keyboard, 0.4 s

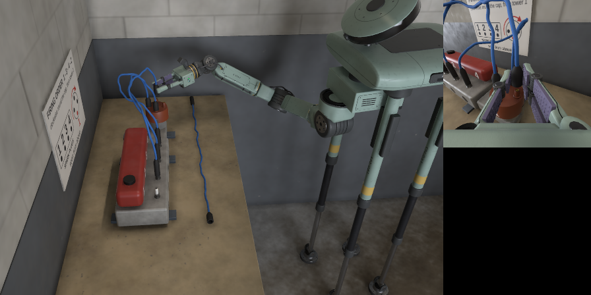R -243 873 1570, -81 16 -57, -58 0 82, 21. Base. Camera 1091, 1 60 80, 100 -2 0

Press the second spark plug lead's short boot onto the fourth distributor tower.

> a2 f10 s1 j1 x21
